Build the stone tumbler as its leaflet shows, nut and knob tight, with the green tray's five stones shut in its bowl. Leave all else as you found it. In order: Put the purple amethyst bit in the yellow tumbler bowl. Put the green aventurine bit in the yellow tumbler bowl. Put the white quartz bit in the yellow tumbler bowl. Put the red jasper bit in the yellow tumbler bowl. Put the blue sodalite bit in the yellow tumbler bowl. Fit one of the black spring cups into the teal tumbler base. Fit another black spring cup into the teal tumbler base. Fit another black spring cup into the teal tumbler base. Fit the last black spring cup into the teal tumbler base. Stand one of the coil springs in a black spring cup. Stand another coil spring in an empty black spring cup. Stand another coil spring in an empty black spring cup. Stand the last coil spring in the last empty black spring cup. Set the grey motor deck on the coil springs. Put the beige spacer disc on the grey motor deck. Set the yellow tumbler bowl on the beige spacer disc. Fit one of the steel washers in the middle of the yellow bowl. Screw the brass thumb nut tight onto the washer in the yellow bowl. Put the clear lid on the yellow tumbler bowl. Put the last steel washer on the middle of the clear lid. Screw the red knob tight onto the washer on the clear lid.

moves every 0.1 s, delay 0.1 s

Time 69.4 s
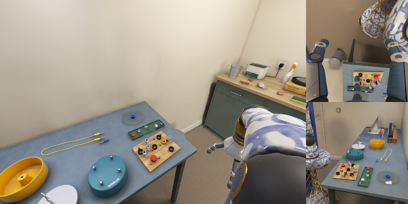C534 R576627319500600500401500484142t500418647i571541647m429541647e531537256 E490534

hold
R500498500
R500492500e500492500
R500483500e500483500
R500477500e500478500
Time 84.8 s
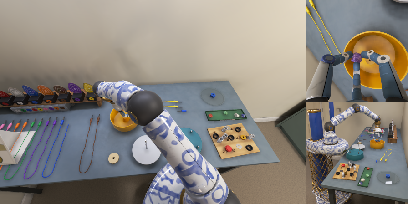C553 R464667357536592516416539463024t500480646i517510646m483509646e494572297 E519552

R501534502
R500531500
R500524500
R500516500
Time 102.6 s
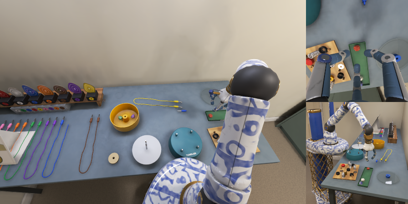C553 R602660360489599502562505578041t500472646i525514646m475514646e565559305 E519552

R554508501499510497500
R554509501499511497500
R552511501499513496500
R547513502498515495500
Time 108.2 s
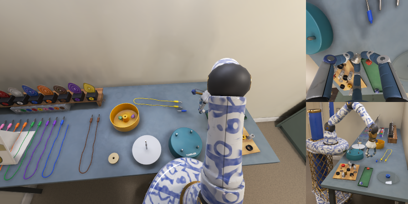C553 R570662356492599486574515566025t500482647i517510646m480512646e543555304 E519552

R444494496498497502500
R443494496498497503500
R444495495498497503500
R444495495498497502500
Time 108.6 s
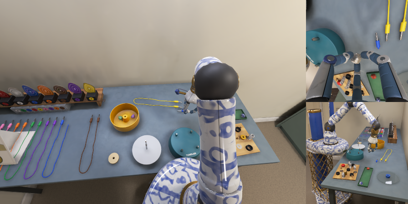C553 R547660354490598483570519569025t500482647i517510646m480512646e534551300 E519552

R444495495498497502500
R444496495498497502500t500505498i494497497m506494497
R445497496498497502500
R444497495498497502500
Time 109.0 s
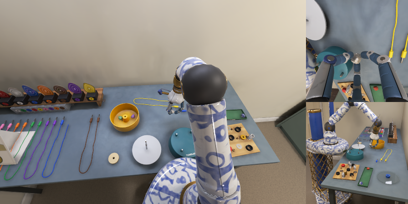C553 R523658352489597480567522571024t500481647i516510646m480511646e525551297 E519552

R443497495498497503500
R444498495498497503500e479507497
R445499496498497503500
R444499496498497503500
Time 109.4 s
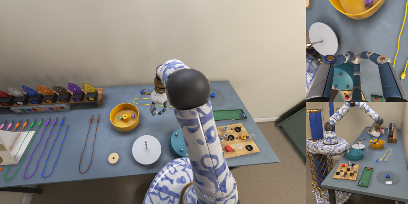C553 R498657350487596477563526573024t500481647i516510646m480511646e516553296 E519552

R445499496498496503500i496497498m506496498
R444500495498496503500
R444502495498496503500
R444503495498496503500
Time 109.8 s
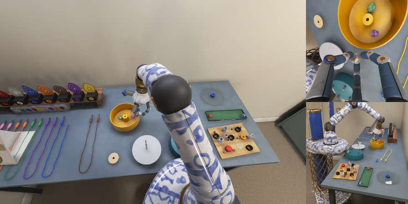C553 R474657348485595473557531576025t500481647i516510646m480511647e508559297 E519552

R446505496498495504500
R449508496497495505500
R463511497497495505500m507496497
R479511499498495505500
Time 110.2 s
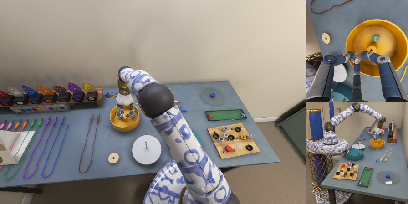C553 R454661346482593468550537579025t500481647i516510646m480511647e501570300 E519552

R492506500499497504500
R498502500
hold
R500500500
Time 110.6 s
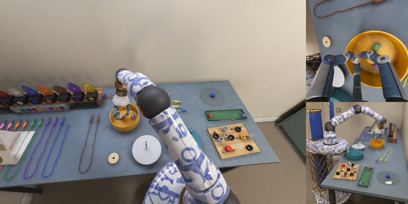C553 R451663346480592466546539579025t500481647i516510646m480512646e500572302 E519552

hold
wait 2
R500508500
R499517499
R499526499
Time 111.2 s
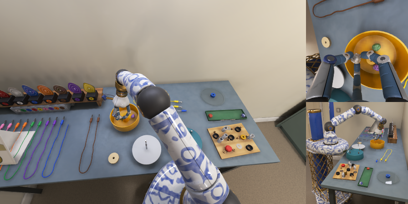C553 R451666346480592466546539579025t500481647i516510646m480512646e500574303 E519552

R499531500
R500528501
R500521501e494512503
R500515500
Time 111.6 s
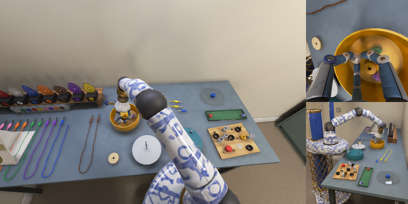C553 R451677346480592466546539579025t500481647i516510646m480512646e498580305 E519552

R500511499t500504499i497498499m505496498
R500505500t500501499i499499499m502499499
Rt500499500i501500500m499500500
Rt500499500i501501500m499501500
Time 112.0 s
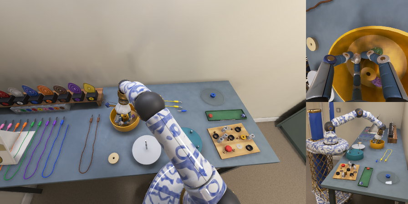C553 R451681346480592466546539579026t500480647i517510646m480512647e497581305 E519552

Rt500498500i502501500m498501500
Rt500496500i503502500m497502500
Rt500493500i505503500m496502500
Rm498501500
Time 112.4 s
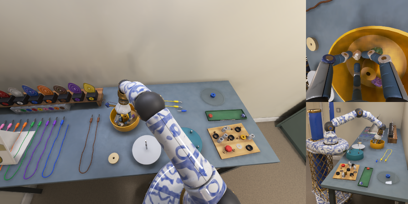C553 R451681346480592466546539580033t500476647i520512646m477514647e497581305 E519552

hold
hold
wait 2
R500490499
R501479499
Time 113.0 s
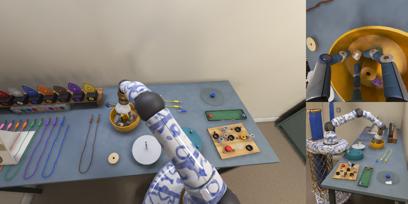C553 R451680346480592466546539579038t500473647i523513646m476514647e497580305 E519552

R501471500
R502468500
R508467501501501498500
R517468501503502497500m501499500
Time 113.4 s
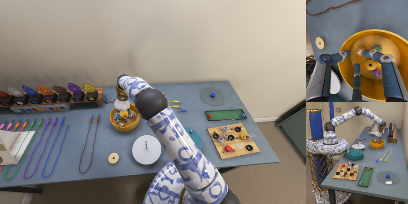C553 R452668346480592467547539580038t500473647i523513646m476514647e499573302 E519552

R533476502504502496500
R547484504504503496500
R555490506504503497500
R556494506503502497500
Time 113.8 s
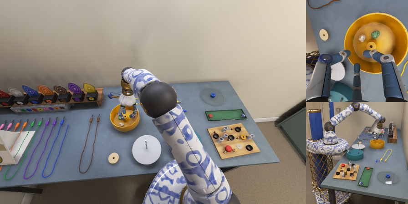C553 R467659348483595473552532580037t500473647i523513646m477513646e507560297 E519552

R555496505502501497500
R556498506502501497500e517486496
R557499506503502497500
R556499506503502497500
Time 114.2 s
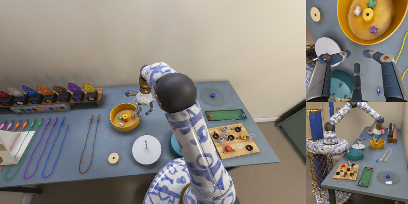C553 R491658350486596477555527579037t500473647i523513646m477513646e515554296 E519552

R555500506502501497500
R556501505502501497500
R556501506502501498500
R556502506502502498500
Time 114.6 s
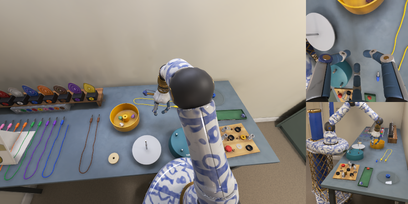C553 R515658352489598481557522579037t500473647i523513646m477513646e524551296 E519552

R555503506503502498500
R555503506503501498500
R556503505502501498500
R556504506502502497500
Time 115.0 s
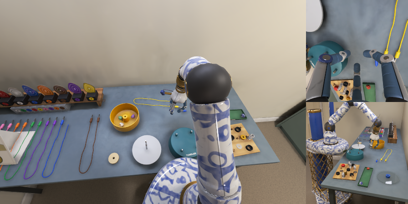C553 R539659355490598485559518579037t500473647i523513646m477513646e533551299 E519552

R556505506503502497500e517505508
R555505505503502498500e518506509
R556505505503502498500e521508509
R556506506503501498500e522509509
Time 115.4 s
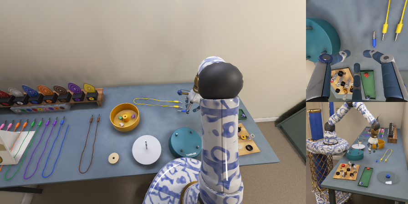C553 R562661357493599488562514577037t500473647i523513646m477513646e541553303 E519552

R556508506503501497500
R555509506504502497500
R553511505505503497500
R550512504505503497500
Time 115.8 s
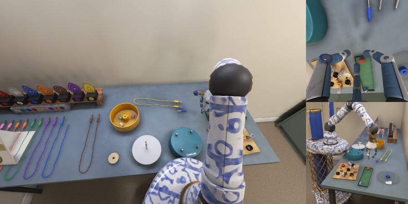C553 R586664359496600493564508576037t500473647i523513646m477513646e552558307 E519552

R537513503505503497500
R522512502504503497500
R509507501
R503503500502500499500
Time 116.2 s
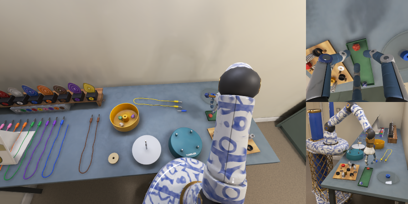C553 R600669361499600499567501574037t500473647i523513646m477513646e557561309 E519552

R501501500501500499500
hold
hold
hold
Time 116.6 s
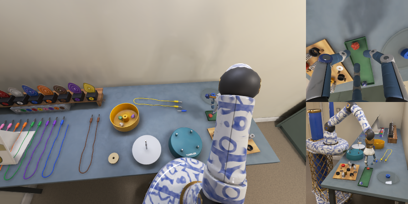C553 R600670361500600500567500574037t500473647i523513646m477513646e557561309 E519552

hold
R499509500500496500500
R499520500500493500500
R500527499500493500500
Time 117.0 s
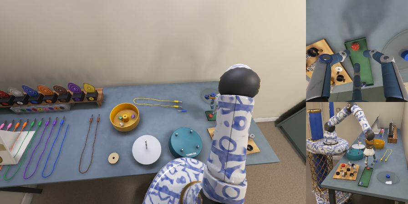C553 R600674361500600500564500577037t500473647i523513646m477513646e558563310 E519552

R500527499501494500500
R500521500
R500514500
R500507500
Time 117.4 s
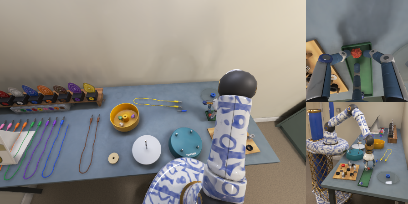C553 R600683361500600500559500581037t500473647i523513646m477513646e560567313 E519552

hold
Rt500503499i498499500m502499500
Rt500505500i497498500m504498500
hold
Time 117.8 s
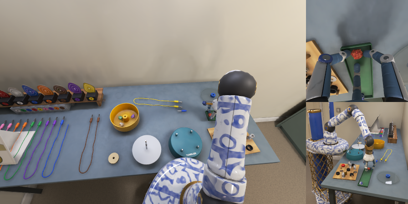C553 R600683361501600500559499580035t500475646i522513646m478513646e560567313 E519552

Rt500499500i499499500m504498500
Ri501500500m504498500
Rm504498500
Rt500499500m503498500
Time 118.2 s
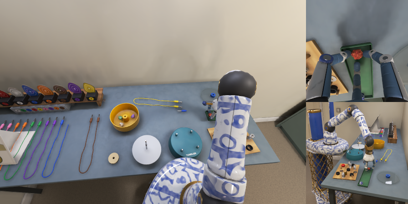C553 R600683361500600500559499581031t500474646i522513646m483510646e560567313 E519552

Rm503498500
Rm503498500
Rm503498500
Rm503498500
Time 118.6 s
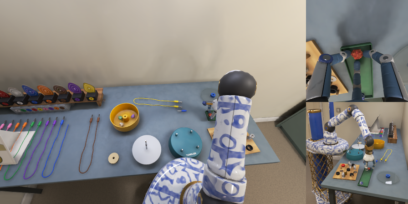C553 R600683361500600500559499580029t500474646i522513646m486508646e560567313 E519552

R499501500m503498500
Rm503498500
Rm503498500
Rm503498500
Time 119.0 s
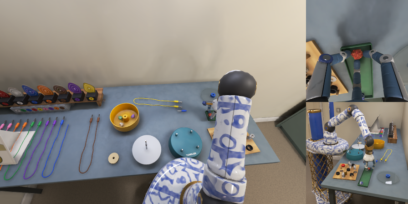C553 R600683361500600500559499581026t500475646i522513646m489506646e560567313 E519552

Rm503498500
Rm503498500
Rm503498500
Rm503498500
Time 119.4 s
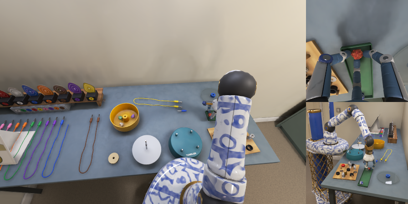C553 R600683361500600500559499580024t500475646i522513646m492504646e560567313 E519552

Rm503498500
Rm502499500
Rt500503499i496497499m503499498
Rt500505499i494496498m504498497
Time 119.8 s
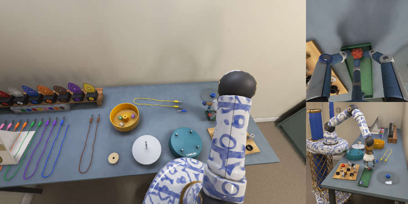C553 R600683361500600500559499580022t500475646i522513646m495503646e560567313 E519552

Rm504498497
Ri495497498
Rt500504499
hold
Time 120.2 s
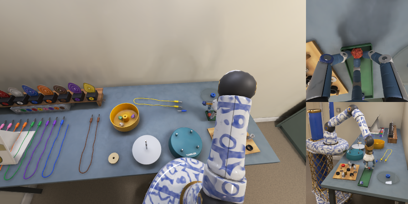C553 R600683361500600500559500580017t500477646i519512646m497502644e560567313 E519552

R500500500i497497499
R500493500m502499499
R497485500i499497500m501499500
R484478500503503501500t500501500i500499500m500500501
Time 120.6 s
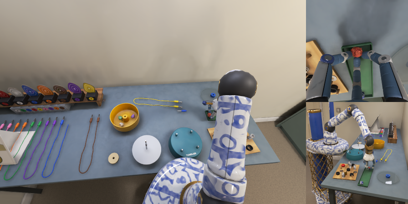C553 R599681361500600500559499581012t500479645i517510645m499501643e560565312 E519552

R469475500506505501500i499499500m500500501
R455477500506505501500
R447481500505504501500t500501500
R444485500504503501500t500500501i501501501m498501502
